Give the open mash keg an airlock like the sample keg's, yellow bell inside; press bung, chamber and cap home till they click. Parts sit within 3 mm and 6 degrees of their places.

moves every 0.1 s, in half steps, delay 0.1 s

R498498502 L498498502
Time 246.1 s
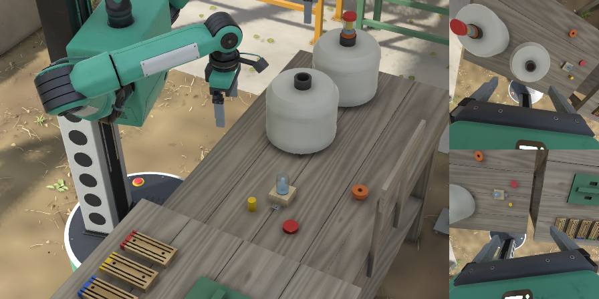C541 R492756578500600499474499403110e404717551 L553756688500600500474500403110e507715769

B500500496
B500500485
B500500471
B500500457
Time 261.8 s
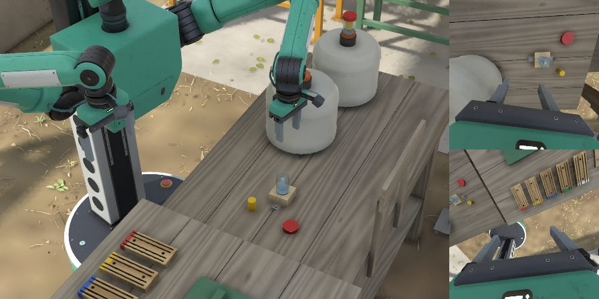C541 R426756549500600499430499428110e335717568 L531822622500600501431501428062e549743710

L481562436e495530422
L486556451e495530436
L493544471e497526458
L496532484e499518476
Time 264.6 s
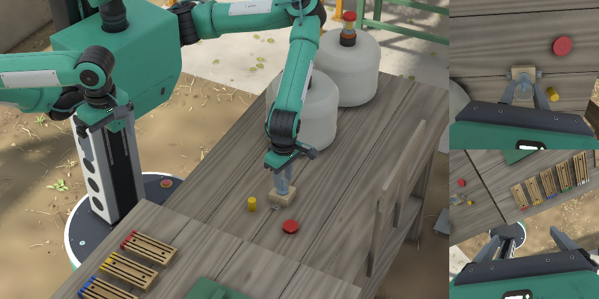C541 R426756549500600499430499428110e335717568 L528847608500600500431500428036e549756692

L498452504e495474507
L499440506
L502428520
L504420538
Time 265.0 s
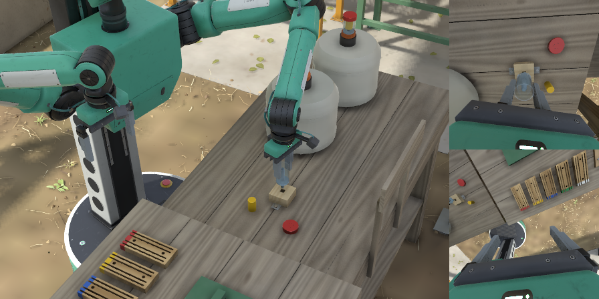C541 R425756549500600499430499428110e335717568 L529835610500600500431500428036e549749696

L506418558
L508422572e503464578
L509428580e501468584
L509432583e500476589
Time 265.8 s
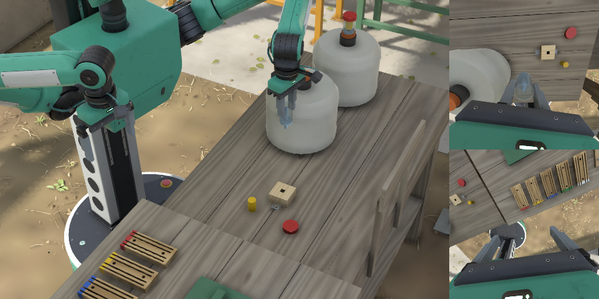C541 R426756549500600499430499428110e335717568 L533805640500600500431500428036e549739729

L510440587e488504588
L510442585e486508586
L509448578
L508454568
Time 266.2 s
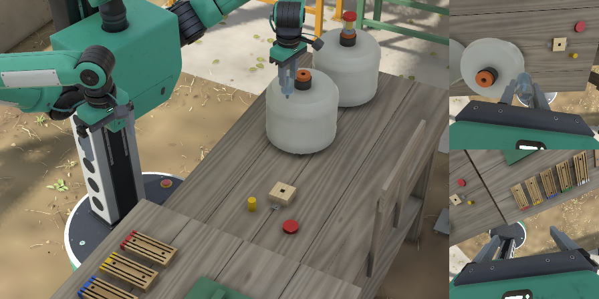C541 R426756549500600499430499428110e335717568 L535792658500600499431500428036e546739749

L506466550
L504478532
L502488516
hold
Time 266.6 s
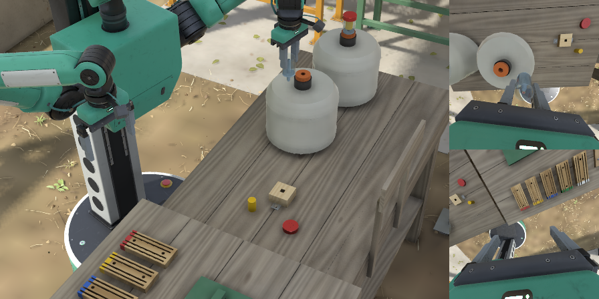C541 R426756549500600499430499428110e335717568 L536786668500600500431500428036e544742760

hold
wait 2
L505500509
L514502521
L528504533498500500500
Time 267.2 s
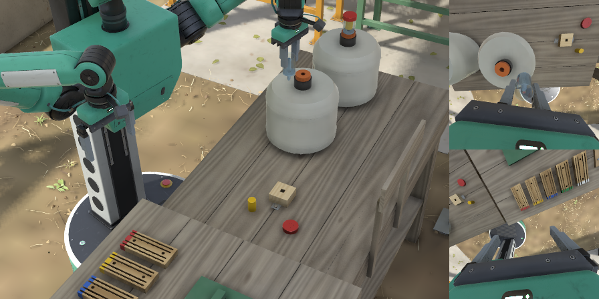C541 R426756549500600499430499428110e336717568 L537786669500600500431501428036e543743761

L537504542e494526537
L539506544e492524535
L535506540
L525506529
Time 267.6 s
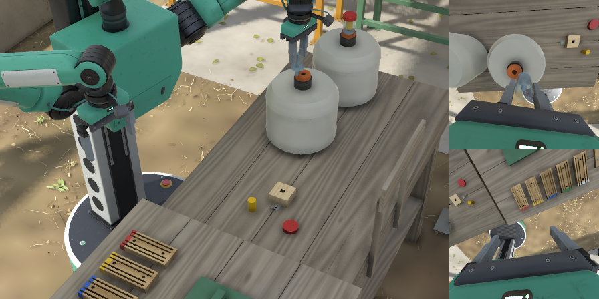C541 R426756549500600499430499428110e335717568 L545787678500600499431499428036e542751770

L516506516
L505510508
L498512502
L498512500
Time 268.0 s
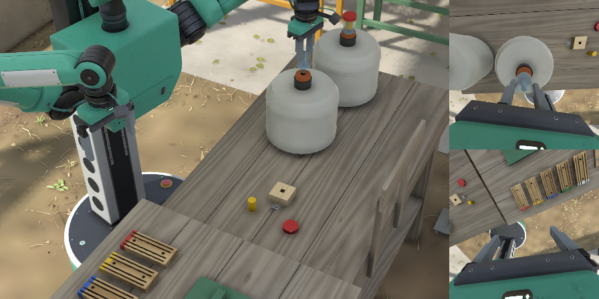C541 R426756549500600499430499428110e336717568 L549790681500600500431500428036e542753772

L498512500
hold
hold
L498498502
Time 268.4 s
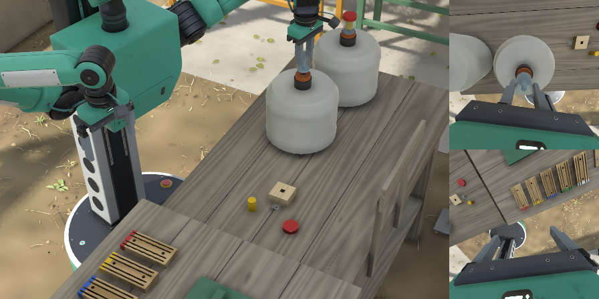C541 R426756549500600499430499428110e336717568 L549792681500600500431500428036e542754772

hold
hold
L498506500
L498516500
L498522502
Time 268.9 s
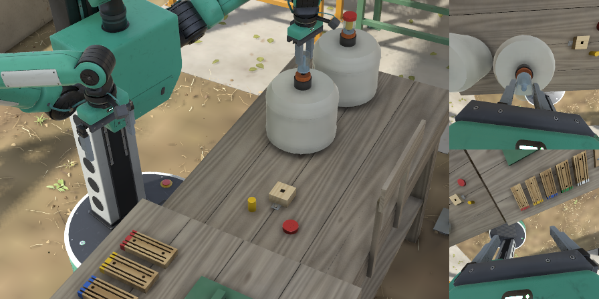C541 R426756549500600499430499428110e336717568 L548794681500600500431500428036e542755773

L498524502
L500524500
L500530500
L500538502
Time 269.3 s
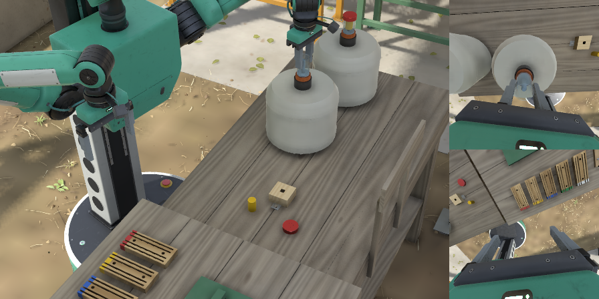C541 R425756549500600499430499428110e336716568 L548796681501600499431500428036e542756773

L500544502
L500546502
hold
hold
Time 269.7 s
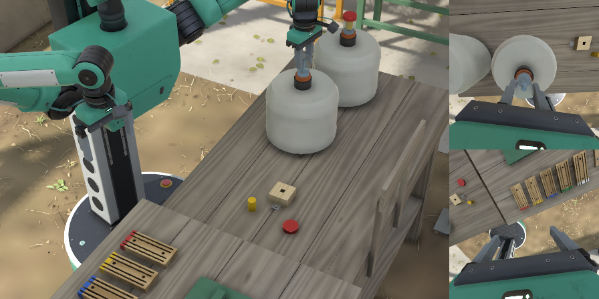C541 R425756549500600499430499428110e336716568 L548796681501600499431500428037e543756773

L500534502e498500502
L500520502e498496500
L500508502
L498498502
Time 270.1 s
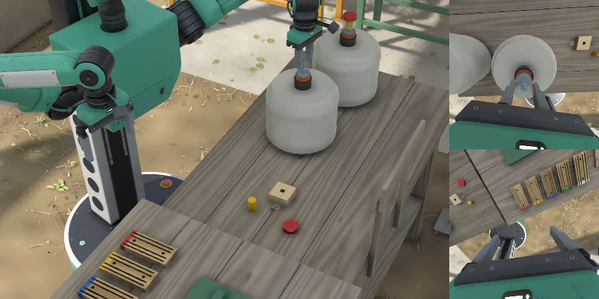C541 R426756549500600499430499428110e336717568 L548796681501600499431500428036e542755773

L498494502
hold
hold
hold
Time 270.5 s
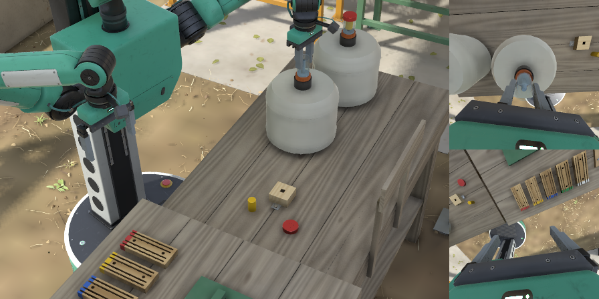C541 R426756549500600499430499428110e336717568 L548796681501600499431500428036e542756773

L498494502502500502515
hold
hold
hold
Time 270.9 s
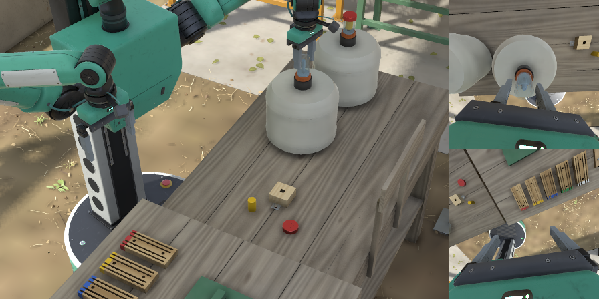C541 R426756549500600499430499428110e335716568 L549795681500600500431500428051e542755773

L498498500
L498486500
L498468500
L496448498
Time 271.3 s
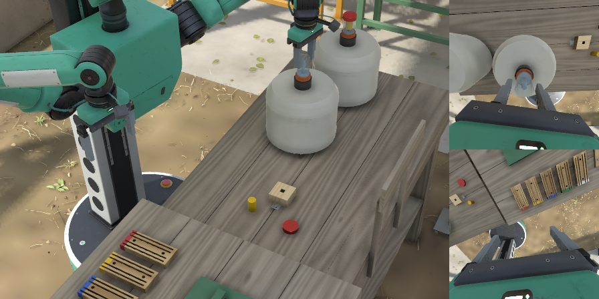C541 R426756549500600499430499428110e336716568 L549792681500600500431500428051e542754772

L491438489500500500497
L475450457e503448457
L459474424e508438431
L452502409e513446418
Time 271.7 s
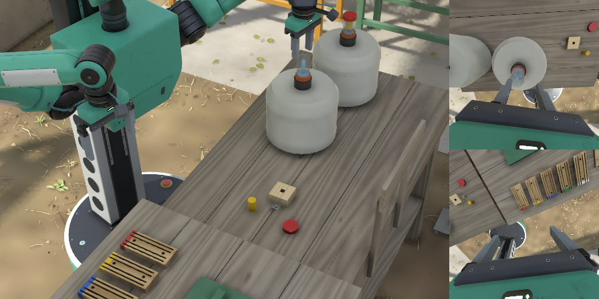C541 R426756549500600499430499428110e336716568 L544782672500600500431500428051e543744763

L451522407e513458416
L452534411e512468414
L452542415e510474410
L454548415e510480408
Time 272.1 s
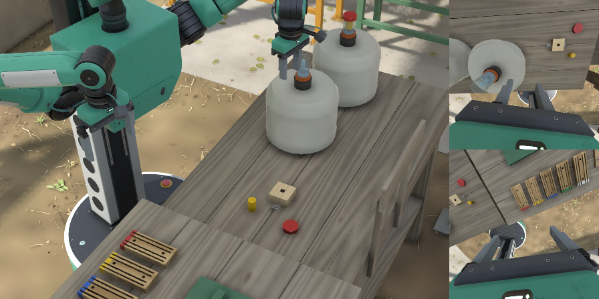C541 R426756549500600499430499428110e336717568 L533789651500600501431501428048e545735744

L456552414e507488405
L456554416e505494403
L457556420e503500403
L457560420e499504401
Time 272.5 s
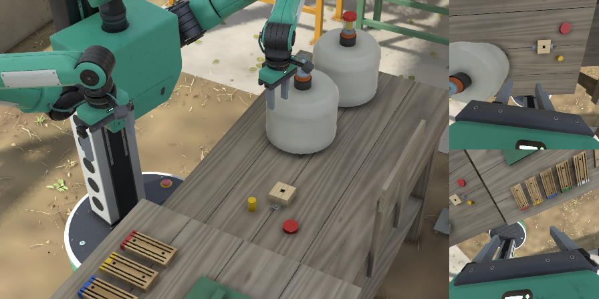C541 R426756549500600499430499428110e335717568 L525799635500600501431500428048e546733728

L459562422e497512402
L461564424e493518402
L461568426e491524404
L464572428e489530405
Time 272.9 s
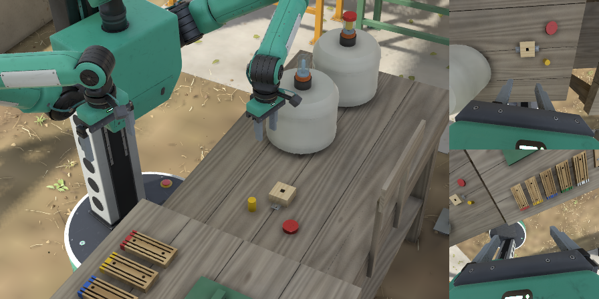C541 R426756549500600499430499428110e335717568 L515815615500600501431500428048e544736701

L464574432e486534409
L467580437
L472582445
L479580458
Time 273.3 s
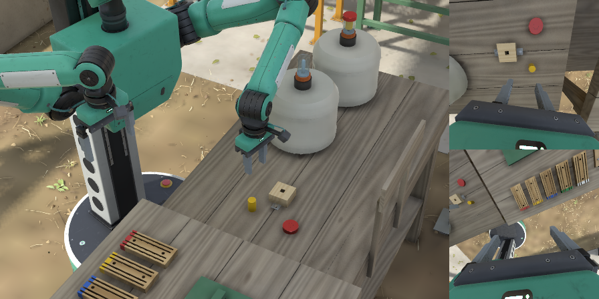C541 R425756549500600499430499428110e335717568 L507833601499600501431500428048e541745682

L487572473
L495556489e495528472
L500538498498500498500
L498518502
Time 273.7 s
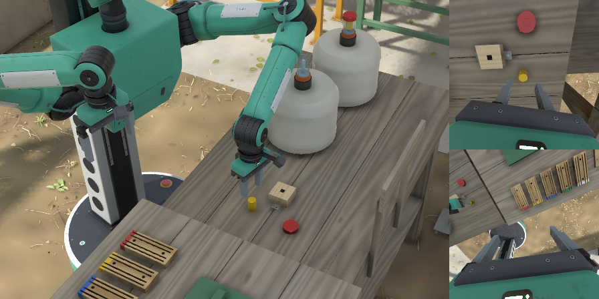C541 R426756549500600499430499428110e335717568 L505846597500600500431500428048e539751675

hold
hold
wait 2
L502508504
L502518504
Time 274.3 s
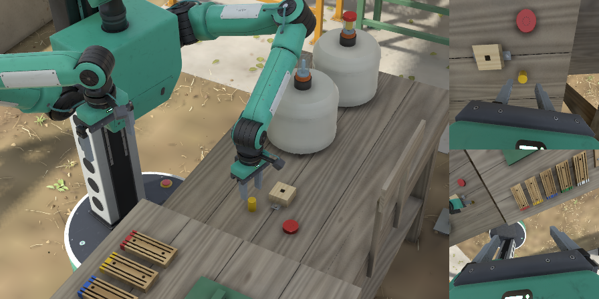C541 R426756549500600499430499428110e335717568 L505847597500600500431500428048e540752674

L502530504
L502536504
L501530506
L500518504
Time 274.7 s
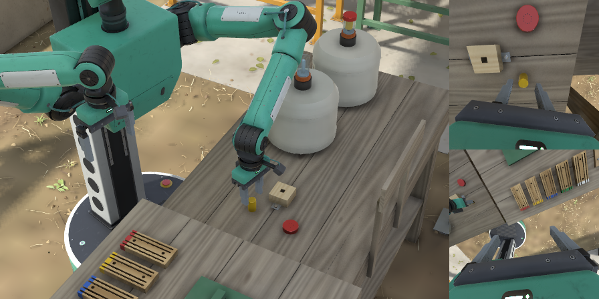C541 R426756549500600499430499428110e335717568 L506853597500600500431500428048e540755673

L500508502
L500502502
hold
hold
L500498502500500500472
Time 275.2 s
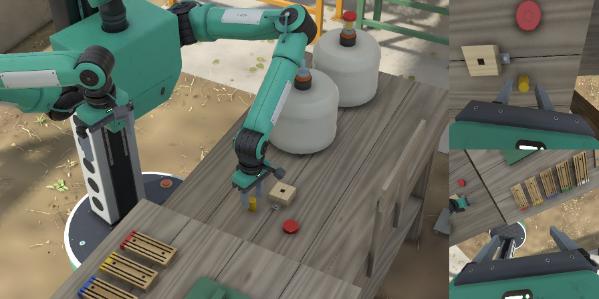C541 R426756549500600499430499428110e335717568 L506856597500600500431500428048e540757673

hold
hold
hold
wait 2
L498498504500500500495
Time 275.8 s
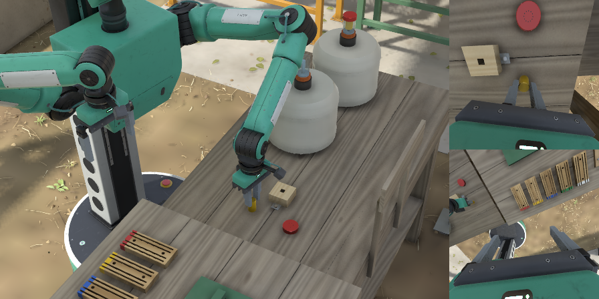C541 R426756549500600499430499428110e335717568 L506856597500600500431500428023e540757673

hold
L500498502
hold
hold
